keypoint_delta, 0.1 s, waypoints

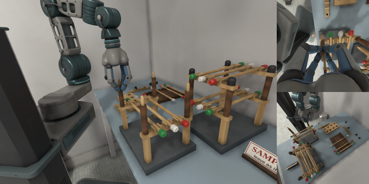R -98 190 559, 2 100 -1, 91 -2 -41, 12, tips 0 -16 156, 16 0 157, 0 15 157, -15 0 157. Base. Camera 431, -4 37 93, 100 10 0

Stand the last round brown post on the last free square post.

R500504501510499495488500505t500505497i491500496m500490495r508500495 B500500500
